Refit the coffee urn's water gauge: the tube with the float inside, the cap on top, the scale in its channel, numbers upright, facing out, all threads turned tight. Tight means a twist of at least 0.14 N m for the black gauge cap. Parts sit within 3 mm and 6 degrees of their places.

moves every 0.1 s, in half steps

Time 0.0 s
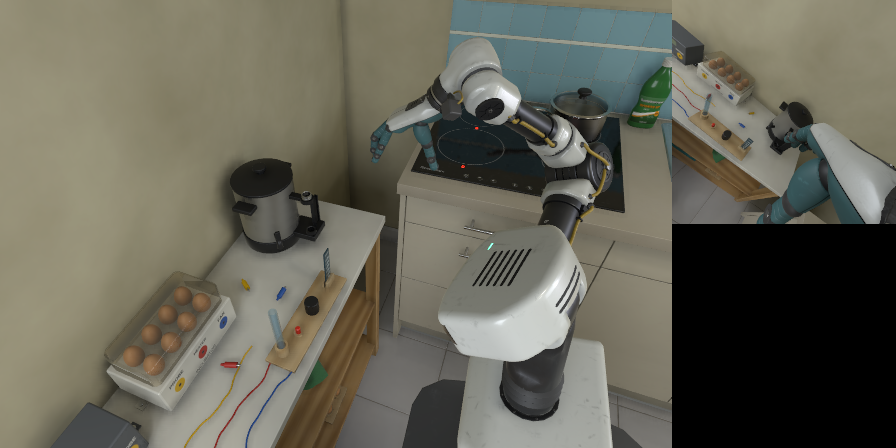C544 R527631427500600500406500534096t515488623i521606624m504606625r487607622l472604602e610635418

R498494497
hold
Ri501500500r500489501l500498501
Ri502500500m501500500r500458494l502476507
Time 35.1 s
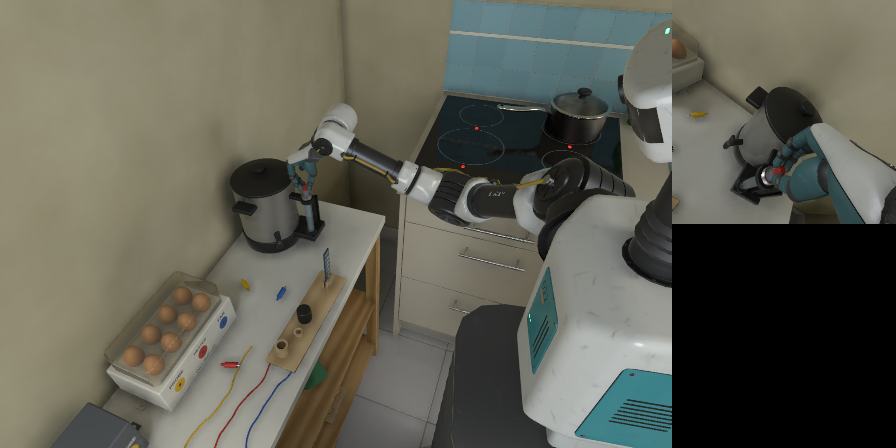C544 R470681474501600500408501539007t515536625i524557626m506559625r490543556l478542551e556655423

Rt500495500i500505500m500505500
Rt500488500i500512500m500511500r500498504l501498502
Rt500491500i500509500m500508500r500499503l500499502
Rt500495500m500503500r500498507l500498505
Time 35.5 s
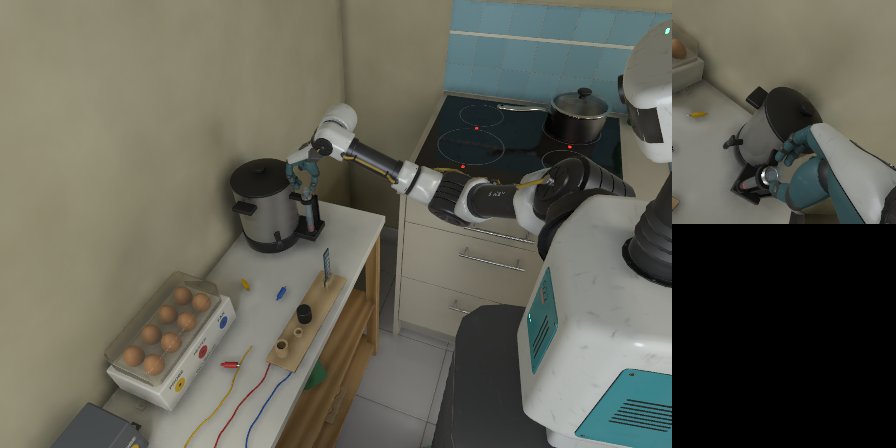C544 R470681474501600500408501539027t515526625i524567626m506569625r490542559l478541553e556655423

Rr500500504
Rr500500504
Rr500500502l501500502
Rr500500502
Rr500500502l500500502
Rl500500502
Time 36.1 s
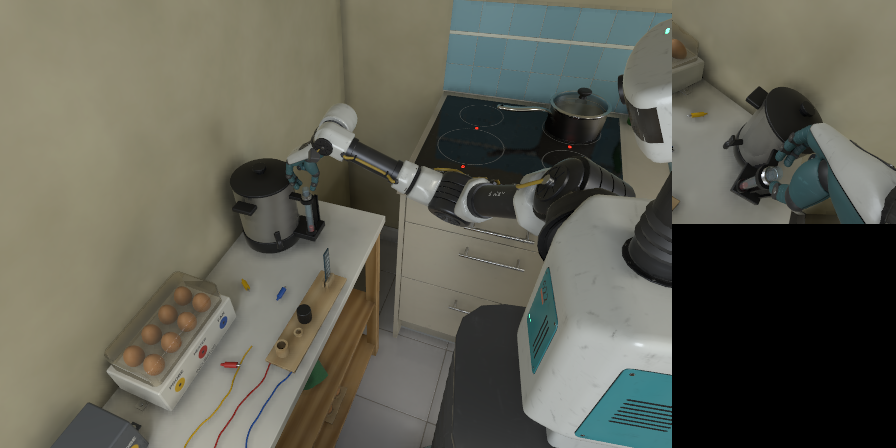C544 R470681474501600500408501539027t515526625i524568625m506568625r490541565l478539559e556655423

Rr500499501
hold
R501488495
R502472487
R501474467498496501500t500498500i500502500m500502500
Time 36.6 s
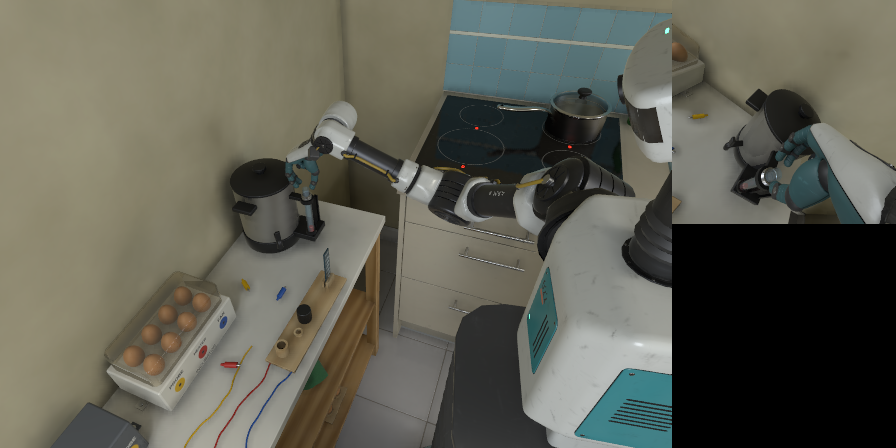C544 R470678473501600500408500539027t515526625i524568625m506568625r490540566l478539559e556655423

R501502434498492501500
R500530409500492500500t500497500i500503500m500503500
R500544398500490500500
R498546399500490500500t500497500i500503500m500503500
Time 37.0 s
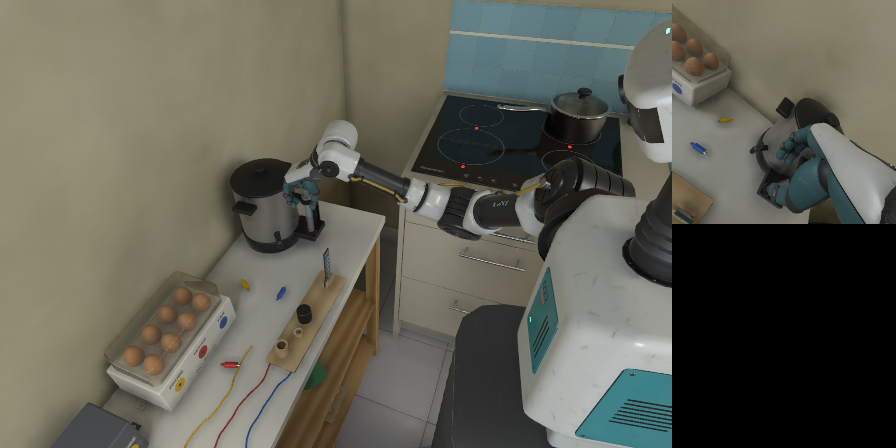C544 R469685456500600500406500533033t515523625i524571625m506571625r490540566l478539559e560662418

R497548397500490500500
R497550397498490501500t500496500i500504500m500504500
R499552401498490501500
R498556403500490500500t500496500i500504500m500504500
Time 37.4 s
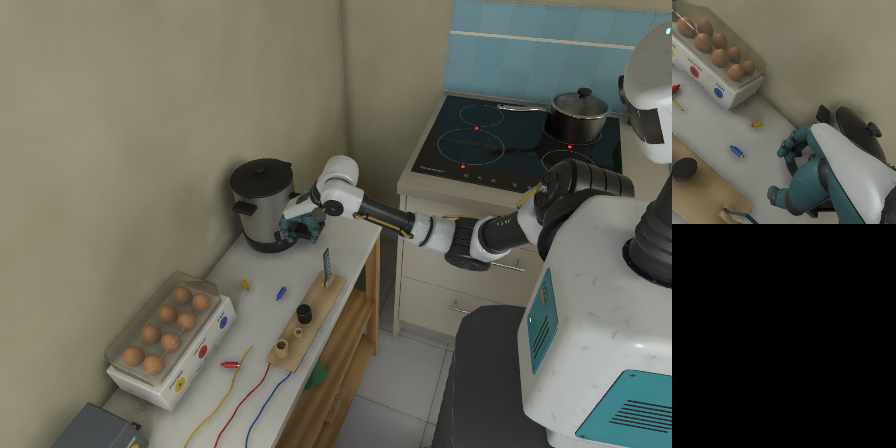C544 R468695436500600500404500527041t515519625i524575626m506575625r490540566l478539559e562673406

R499558405500490500500i500502500m500502500
R497560404500490500500t500496500i500503500m500503500
R499564408500490500500
R497564413500490500500t501497500i500503500m500503500
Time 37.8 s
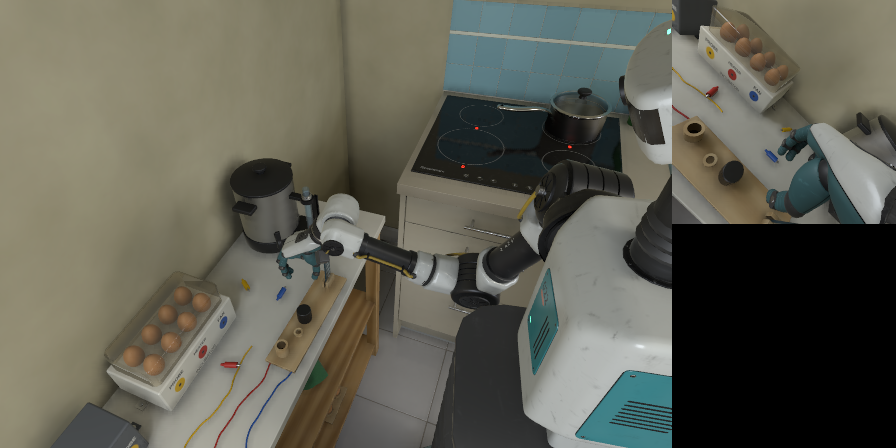C544 R468708417500600500402500520048t514515625i524578626m506578625r490540566l478539559e562682388

R499564419500490500500
R498556438
R500544465500496500500
R502528487
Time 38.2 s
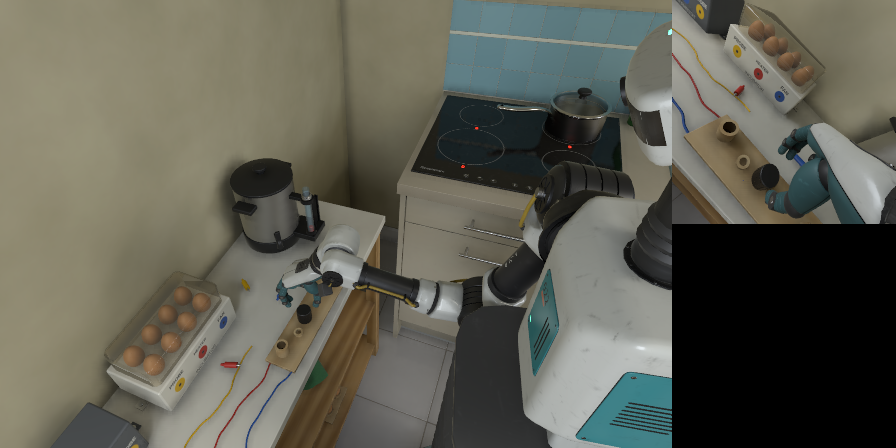C544 R467719407500600500401500516051t515514625i524580626m506580625r490540566l478539559e563685375

R501512497
hold
hold
hold
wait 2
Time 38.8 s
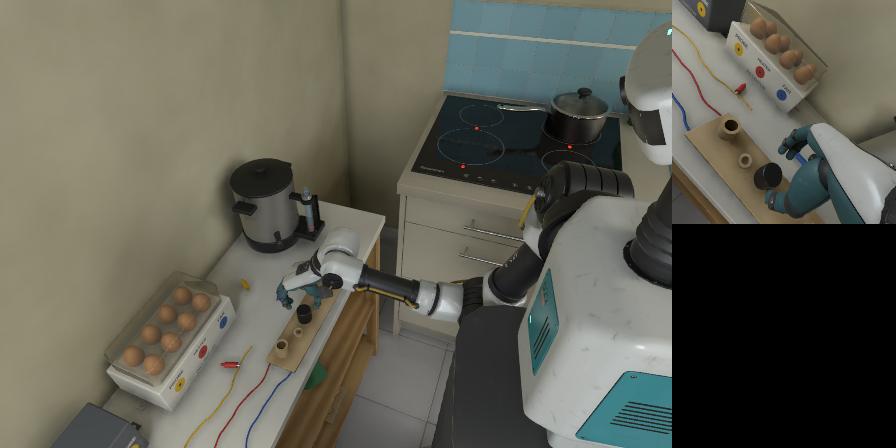C544 R467720407500600500401500516051t515514625i524580626m506580625r490540566l478539559e563686375

R501508497t500501500i500499500m500498500
R501518497t500502500m500499500
R501526497t500506499i500497499m500498499r500500499l500500499
R499524498t500501500i500499500m500499500r500500501l501500500
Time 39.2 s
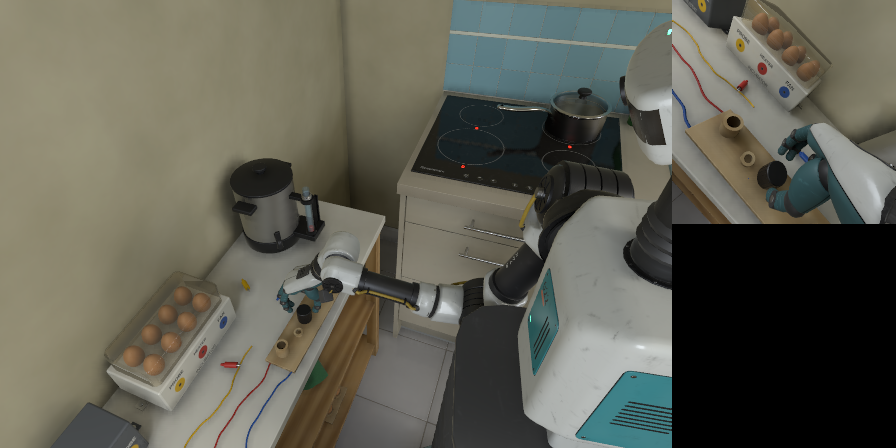C544 R467724407500600500401500516046t515518624i524578625m506578625r490540565l478539559e564686374

R501522497i500499500
R502516499r500500501l500500501
R502510499
hold
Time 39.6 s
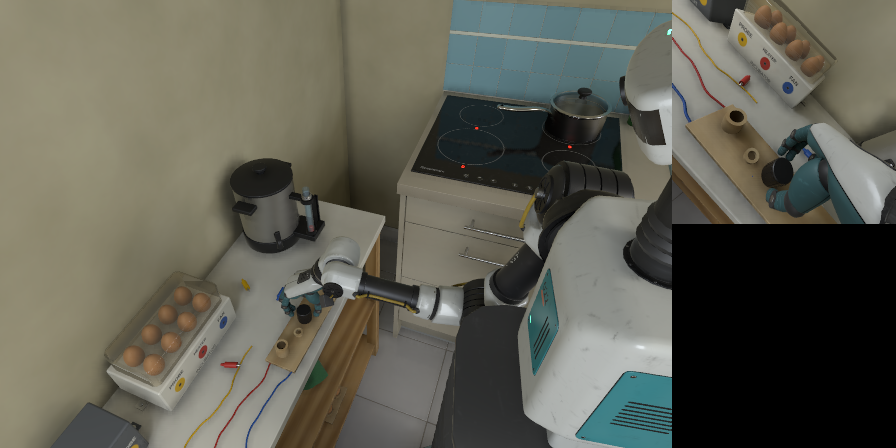C544 R467728407500600500401500516047t515516625i524578625m506578625r490540567l478539560e564686374

hold
Rt500505500i500495500m500495500
hold
Rt500506500i500495500m500495500
Rt500505500i500495500m500495500
